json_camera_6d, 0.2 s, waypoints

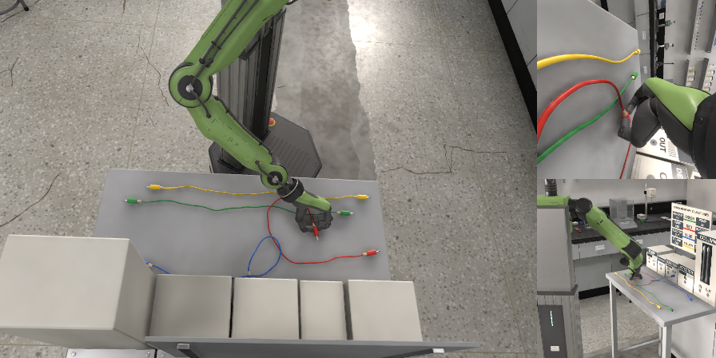R 130 145 1073, 10 94 32, 97 -17 18, 1, tips 19 34 107, 18 57 108, 7 44 69, -10 41 61. Base. Camera 1008, 9 -46 -88
{"arm": {"position": [0.130, 0.145, 1.073], "rotation": [-0.222, -0.287, 0.932, 0.970, -0.167, 0.179], "gripper": 0.001, "thumb": [0.019, 0.034, 0.107], "index": [0.018, 0.057, 0.108], "middle": [0.007, 0.044, 0.069], "ring": [-0.010, 0.041, 0.061]}, "base": [0.000, 0.000, 0.000]}

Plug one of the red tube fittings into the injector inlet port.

{"arm": {"position": [0.130, 0.143, 1.069], "rotation": [-0.234, -0.285, 0.930, 0.965, -0.182, 0.187], "gripper": 0.000, "thumb": [0.022, 0.059, 0.089], "index": [0.024, 0.033, 0.089], "middle": [0.007, 0.044, 0.066], "ring": [-0.010, 0.041, 0.058]}, "base": [0.000, 0.000, 0.000]}
